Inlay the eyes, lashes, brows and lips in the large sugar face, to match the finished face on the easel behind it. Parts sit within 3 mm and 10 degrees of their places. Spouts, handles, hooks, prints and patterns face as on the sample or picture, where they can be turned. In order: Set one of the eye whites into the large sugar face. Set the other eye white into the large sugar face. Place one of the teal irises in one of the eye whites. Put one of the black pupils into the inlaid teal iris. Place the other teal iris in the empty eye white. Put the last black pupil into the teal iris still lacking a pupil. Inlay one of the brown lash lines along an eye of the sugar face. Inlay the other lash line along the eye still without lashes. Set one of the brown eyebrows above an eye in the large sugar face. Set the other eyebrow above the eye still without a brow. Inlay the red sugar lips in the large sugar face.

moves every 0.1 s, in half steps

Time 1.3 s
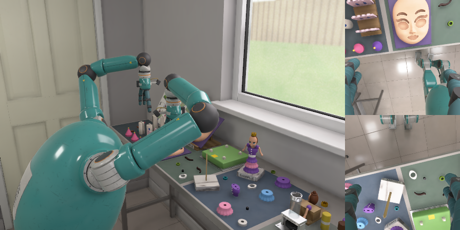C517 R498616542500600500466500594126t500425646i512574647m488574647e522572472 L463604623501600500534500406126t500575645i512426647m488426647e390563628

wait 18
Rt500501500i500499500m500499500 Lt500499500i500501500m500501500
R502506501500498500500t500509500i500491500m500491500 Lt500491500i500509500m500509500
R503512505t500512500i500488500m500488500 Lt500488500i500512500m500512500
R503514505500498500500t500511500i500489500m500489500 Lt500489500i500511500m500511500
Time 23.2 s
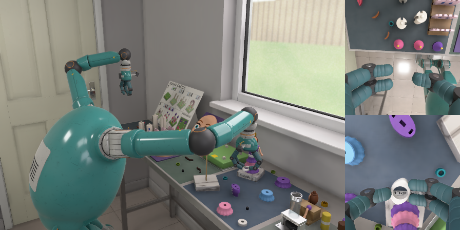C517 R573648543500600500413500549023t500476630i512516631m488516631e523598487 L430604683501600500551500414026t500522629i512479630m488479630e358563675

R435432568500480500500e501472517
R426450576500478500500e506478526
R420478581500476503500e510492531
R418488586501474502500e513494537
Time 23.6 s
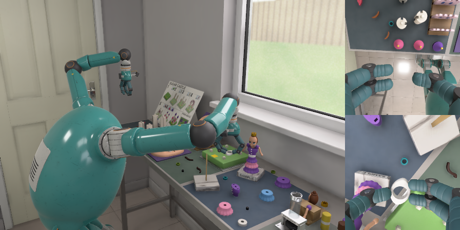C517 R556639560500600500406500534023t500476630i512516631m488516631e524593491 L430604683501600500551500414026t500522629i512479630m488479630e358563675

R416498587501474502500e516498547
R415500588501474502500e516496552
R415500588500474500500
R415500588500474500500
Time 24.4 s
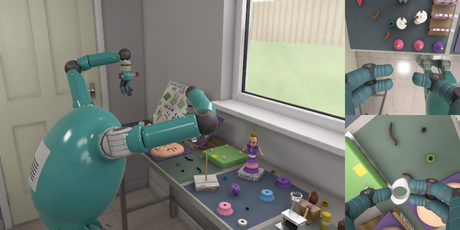C517 R519639597500600500400500495023t500476630i512516631m488516631e529592520 L430604683501600500551500414026t500522629i512479630m488479630e358563675

R415500588501474502500
R415498588501474502500
R416500587501474502500
R416502587501474502500
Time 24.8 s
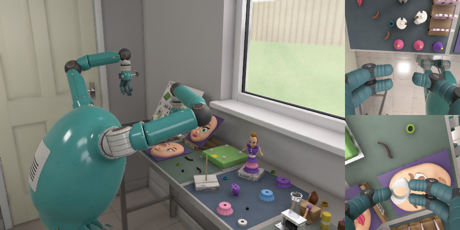C517 R501639615500600499403500476023t500476630i512516631m488516631e526592542 L430604683501600501551500414026t500522629i512479630m488479630e358563675

R416510587501474502500e462498600
R417522584501474502500
R421538577502476499500
R430548570503480500500
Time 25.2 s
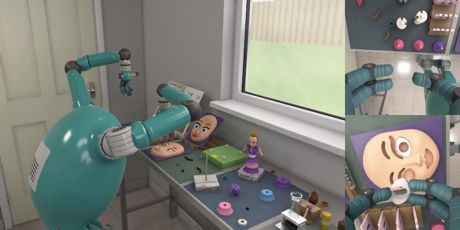C517 R483645633501600500409500458023t500476630i512516631m488516631e517593563 L430603683501600500551500414026t500522629i512479630m488479630e358563675

R451548550501486502500
R471540530500492500500
R488522513502496499500
R495508504
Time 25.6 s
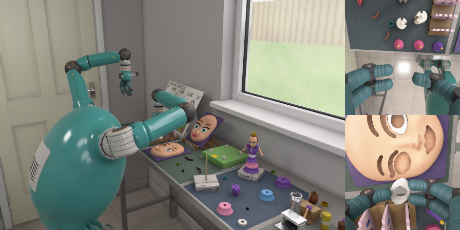C517 R478652638501600500412501453023t500476630i512516631m488516631e512598571 L430604683501600500551500414026t500522629i512479630m488479630e358563675

R500500500501500502500
hold
R503502497
R504510486500498500500
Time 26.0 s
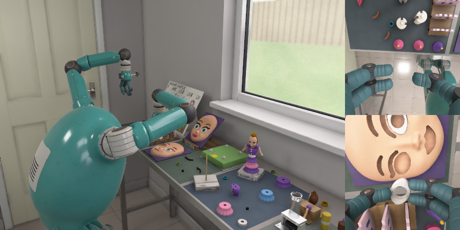C517 R478652638500600500412500453023t500476630i512516631m488516631e512598571 L430604683501600500551500414026t500522629i512479630m488479630e358563675

R509520474500494500500e517502477
R514524464500492500500
R513522463500494500500
R508524475500496500500
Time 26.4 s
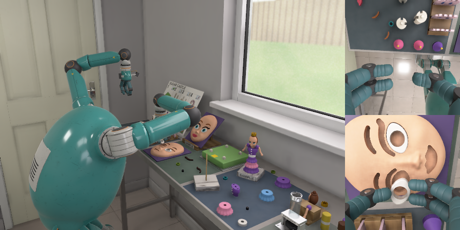C517 R481657631500600500414500449023t500476630i512516631m488516631e517600565 L430604683501600500551500414026t500522629i512479630m488479630e358563675

R504520492
R500516500
R500514500
R500512500
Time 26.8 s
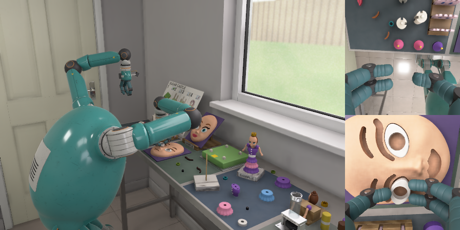C517 R481661630500600500414500449023t500476630i512516631m488516631e518602564 L430604683501600500551500414026t500522629i512479630m488479630e358563675

R500510500
R500506500
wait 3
Rt500502499i500498499m500498499
Rt500499500i500499500m500499500
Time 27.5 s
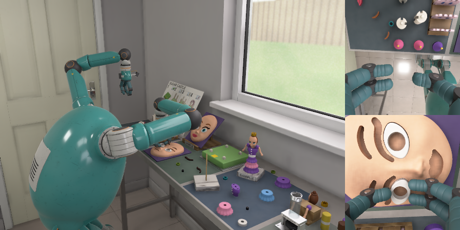C517 R481662630500600500414500449023t500476630i512516631m488516631e518603564 L430604683501600500551500414026t500522629i512479630m488479630e358563675

Rt500498500i500502500m500502500
R500498500t500497500i500503500m500503500
R500492500t500495500i500509500m500509500
R502484499t500492501i500513500m500513500
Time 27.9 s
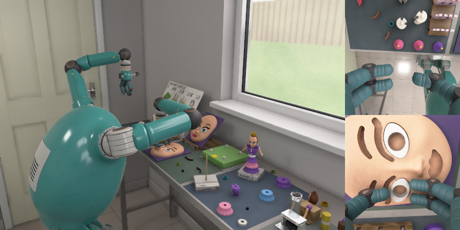C517 R481661630500600500414500449028t500473630i512519631m488519631e518603564 L430604683501600500551500414026t500522629i512479630m488479630e358563675

R511472488500506500500t500496501
R525462474500514500500t500498500
R551462449500526500500i500502499
R573470425500538500500t500501499e540478411
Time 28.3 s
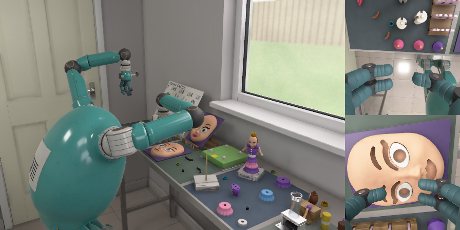C517 R486654625500600500409500458043t500469630i512529631m488529631e521599557 L430604683501600500551500414026t500522629i512479630m488479630e358563675

R585476412500544500500e540482395
R587480408497546500500e533486391
R588486406497548500500e525488387
R587494408499548498500e516492386
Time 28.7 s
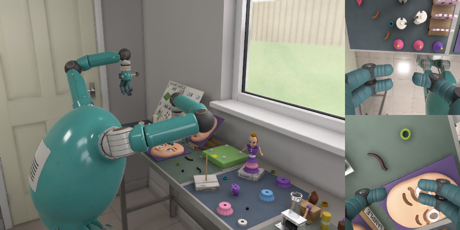C517 R505649606500600500400500491043t500469629i512529630m488530631e529596534 L430604683501600500551500414026t500522629i512479630m488479630e358563675

R587498408499546498500e507494391
R588498406499546498500
R588502406498546501500
R588500409500546500500
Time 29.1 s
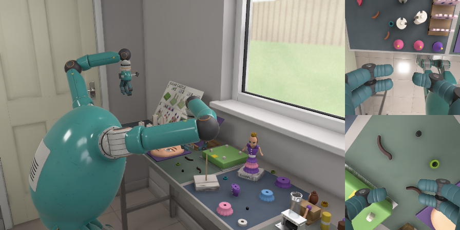C517 R524649586500600501403500525043t500469629i512529630m488530631e529595510 L430604683501600500551500414026t500522629i512479630m488479630e357563675

R587502408499548498500
R587500408497548500500e478494422
R587498408497546500500e476490431
R587500411499546498500
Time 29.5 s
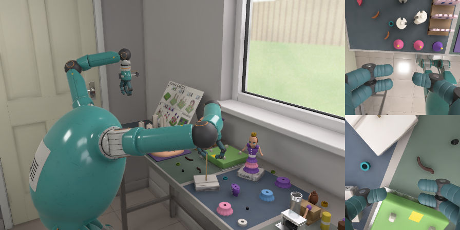C517 R543649566500600500418500557043t500469629i512529630m488530631e525594493 L430604683501600500551500414026t500522629i512479630m488479630e358563675

R576508420499542498500
R562518434500534500500
R536534462500518500500
R512544487499506498500
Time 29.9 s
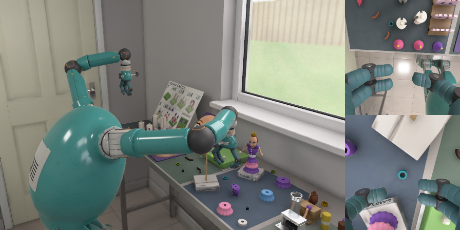C517 R556653552499600501434499575043t500469629i512529630m488530631e522596485 L430603683501600500551500414026t500522629i512479630m488479630e358563675

R502532499
R498512501
hold
hold
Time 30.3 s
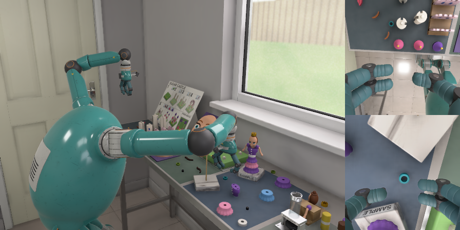C517 R556657552500600500435500576043t500469629i512529630m488530631e522597485 L430603683501600500551500414026t500522629i512479630m488479630e358563675

R497512500t500505500i500496500m500495499
R496524498t500506500i500495500
R496536498m500495499
R497538500t500503500i500495500m500495500
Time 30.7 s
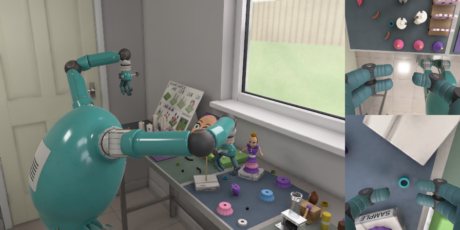C517 R556662552500600500435500576034t500474629i512525630m488526630e522599485 L430604683501600500551500414026t500522629i512479630m488479630e358563675

R497534500t500502500i500495500m500495500
R500524500m500495500
R500514500t500503500i500495500m500495500
Rt500503500i500495500m500495500
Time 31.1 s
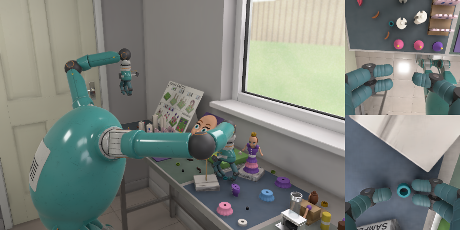C517 R556667552500600500435500576026t500476630i512520630m488520630e522600485 L430604683501600500551500414026t500522629i512479630m488479630e358563675

Rt500504500m500495500
Rt500504500i500495500m500495500
Rt500504499i500495500m500495500
Rt500504499m500495500
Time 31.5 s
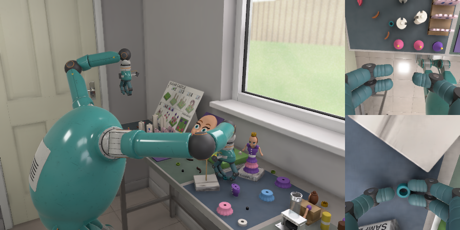C517 R555667552500600500435500576016t500481630i512514630m488515630e522601485 L430604683501600500551500414026t500522629i512479630m488479630e358563675

Rt500504500i500495500m500495500
Rt500504500i500495500m500495500
Rt500499500m500501500
Rt500501499i500499499m500498499
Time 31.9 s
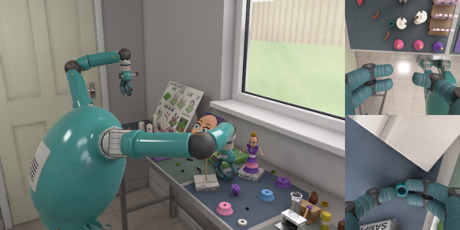C517 R555667552500600500435500576012t500483630i512511631m488512631e522600485 L430603683501600500551500414026t500522629i512479630m488479630e358563675

Rt500502498i500499498m500498498
Ri500500499
Rt500503499i500499499m500497499
R500498500
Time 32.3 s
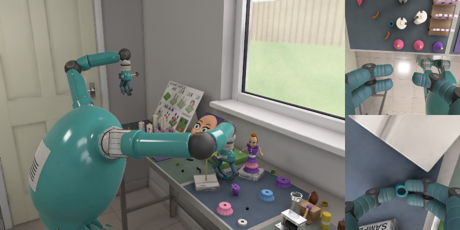C517 R556667552500600500435500576012t500483629i512511630m488512631e522600485 L430604683501600500551500414026t500522629i512479630m488479630e358563675

R500482500
R500460500e496478501
R500434503
R492418509
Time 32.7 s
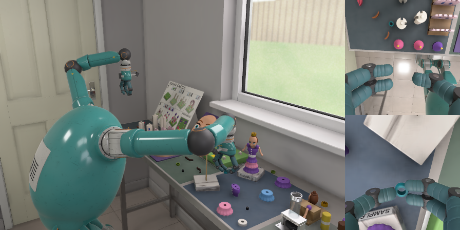C517 R555657553500600500434500576012t500483630i512511630m488512631e522597485 L430603683501600500551500414026t500522629i512479630m488479630e358563675

R469436537
R444462566
R429484584500500500500
R425496588e521496558
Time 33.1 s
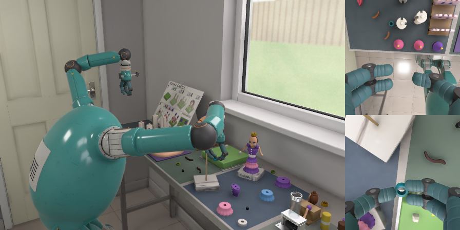C517 R543649566500600500434500576012t500483630i512511630m488512631e524595492 L430604683501600500551500414026t500522629i512479630m488479630e358563675

R423500589e521496568
R423500589e521500574
R422498590t500503499e516500581
R422502590501500502500e513498586
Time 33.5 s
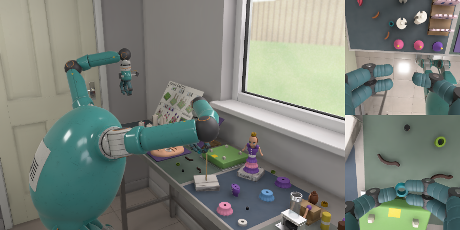C517 R526650585500600499435501576012t500483630i512511630m488512631e529594508 L430604683501600500551500414026t500522629i512479630m488479630e358563675

R423502589e508498590
R423498589503500500500e501494594
R423500589t500504498
R423500589i500498500
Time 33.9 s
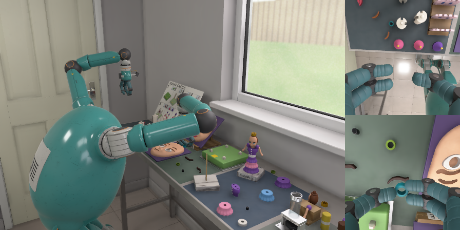C517 R509649604500600500435501576012t500483630i512511630m488512631e529593529 L430603683501600501551500414026t500522629i512479630m488479630e358563675

R425500588501500502500
R431502580
R447508558
R467512536
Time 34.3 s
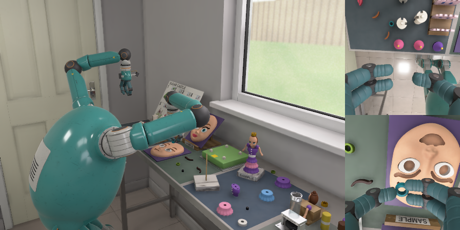C517 R496651619500600499435501576011t500483630i512511631m488512631e525594548 L430604683501600500551500414026t500522629i512479630m488479630e358563675

R486510517e493496516
Re498496501
hold
hold
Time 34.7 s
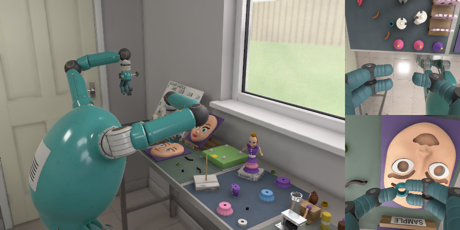C517 R495651620500600500435500576011t500483630i512511631m488512631e524594550 L430603683501600500551500414026t500522629i512479630m488479630e357563675

hold
hold
R492508494
R481516487
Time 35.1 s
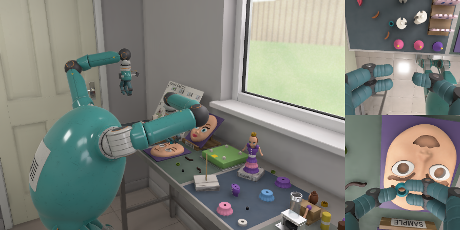C517 R494653619500600500435500576011t500483630i512511631m488512631e524594550 L430604683501600500551500414026t500522629i512479630m488479630e358563675

R476522484
R474520485
R482520491
R493518495
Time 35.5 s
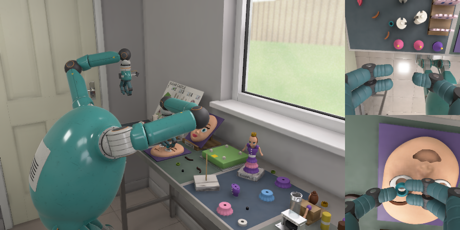C517 R490657617500600500435500576011t500483630i512511631m488512631e524596550 L430603683501600500551500414026t500522629i512479630m488479630e358563675

R499516498
R500516500
R500516500
R500516500
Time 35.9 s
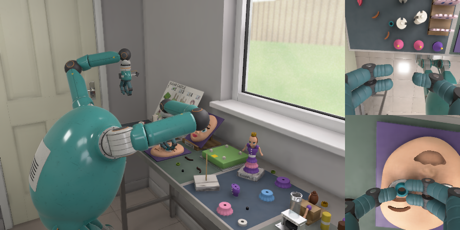C517 R490661617500600500435500576011t500483630i512511631m488512631e525599550 L430604683501600500551500414026t500522629i512479630m488479630e358563675

hold
R500504500
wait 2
Rt500502499i500499499m500498499
Rt500500501i500499500m500499500
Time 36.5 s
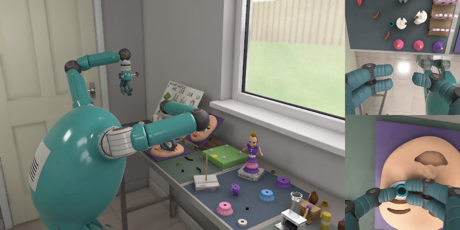C517 R490661617500600500435500576011t500483630i512511631m488512631e525599550 L430604683501600500551500414026t500522629i512479630m488479630e358563675

Rt500498500i500502500m500502500
R500498500t500497500i500503500m500503500
R500492500t500496500i500505500m500505500
R502482499t500498500
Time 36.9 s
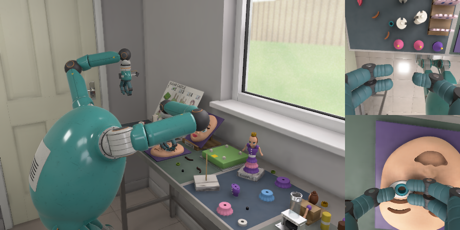C517 R490661616500600500435500576016t500480630i512514631m488515631e525599550 L430604683501600500551500414026t500522629i512479630m488479630e358563675

R505470490t500501500i500504500
R509462477500498500500m500501499
R518460448500494500500e513472444
R531462419500490500500t500501499e518472414
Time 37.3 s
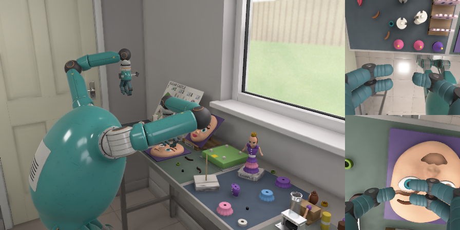C517 R492653611500600500433500574019t500481630i512517631m488517631e526595543 L430604684501600500551500414026t500522629i512479630m488479630e358563675

R538472402500490500500e517480396
R538482397500490500500
R538496394499488498500
R538510394497488500500
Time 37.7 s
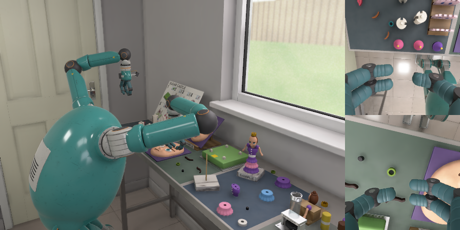C517 R500649589500600501427500569018t500482629i512517631m488517630e529592519 L430604683501600500551500414026t500522629i512479630m488479630e358563675

R538520400497490500500
R533528409497492500500
R522532437499494498500
R511530464500496500500
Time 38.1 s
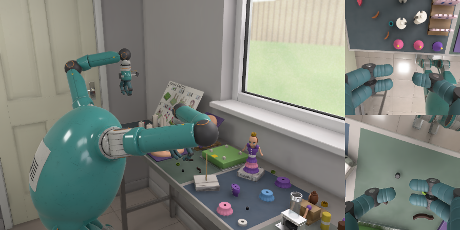C517 R507655571500600501423500564018t500482629i512517631m488517630e526595498 L430603683501600500551500414026t500522629i512479630m488479630e358563675

R505518485
hold
hold
hold
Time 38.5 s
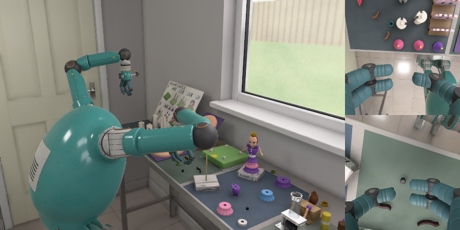C517 R508657569500600500423500563018t500482629i512517631m488517630e526596495 L430604683501600500551500414026t500522629i512479630m488479630e358563675

R497524500t500501500i500499499m500499500e501502502
R496548498
R497552497
R499544498i500499500
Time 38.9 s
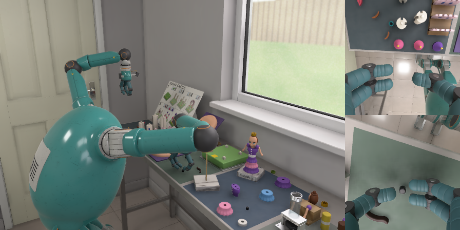C517 R507666568500600500423500563017t500483629i512517630m488516630e527598496 L430604683501600500551500414026t500522629i512479630m488479630e358563675

R500526500
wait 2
R500500500
Rt500504500i500496500m500496500
Ri500495500m500495500
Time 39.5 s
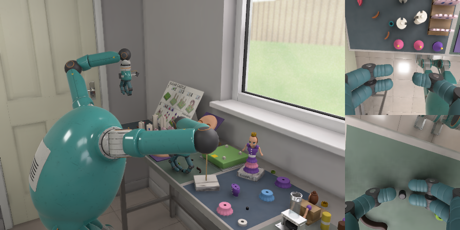C517 R507668568500600500423500564015t500483629i512516630m488516630e527600496 L430603683501600500551500414026t500522629i512479630m488479630e358563675

R500500497t500504500i500495500
Rt500504500i500495500m500495500
Ri500495500m500495500
Rt500503500i500495500m500495500
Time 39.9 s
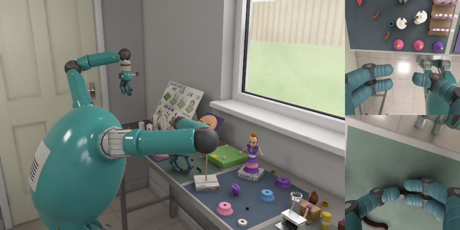C517 R507668568500600500423500564005t500488630i512510631m488510631e527600496 L430603683501600500551500414026t500522629i512479630m488479630e358563675

Rt500498500i500495500m500501500
Rt500500499i500500499m500499499
Ri500501500
Rt500502500
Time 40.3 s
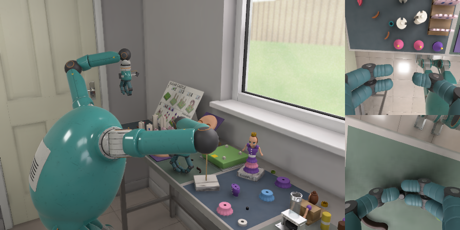C517 R507668568500600500423500564004t500487629i512507630m488510631e527600496 L430604683501600500551500414026t500522629i512479630m488479630e358563675

Rt500502500m500498500
hold
R501496502
R500480506m500498499
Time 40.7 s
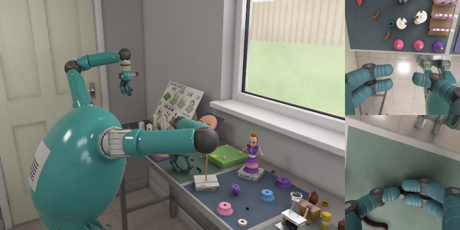C517 R507668568500600500423500564004t500488630i512508630m488510631e527600496 L430604683501600500551500414026t500522629i512479630m488479630e358563675

R496460514
R490442540
R483434570
R475438594
